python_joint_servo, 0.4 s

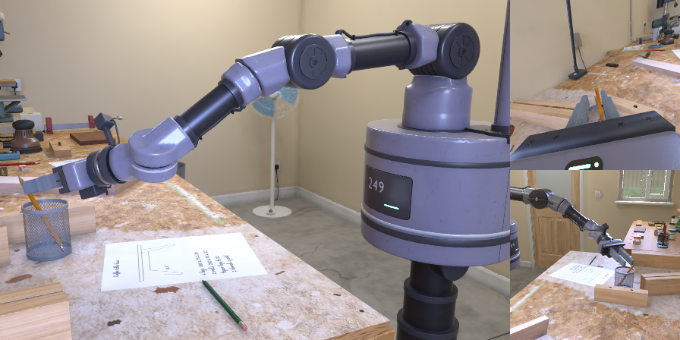R joints 1 87 38 -117 52 110, 829 -190 135, 67 -69 -28, -72 -70 0, 28. Torso joints 261. Camera 863 793 368, -43 -87 -22, -90 44 0
arm.servo_j([0.016, 1.527, 0.657, -2.040, 0.900, 1.923])
arm.gripper.move(0.028)
torso.move(0.261)

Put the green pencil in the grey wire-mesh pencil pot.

arm.servo_j([-0.070, 1.339, 0.858, -1.711, 0.986, 1.747])
arm.gripper.move(0.032)
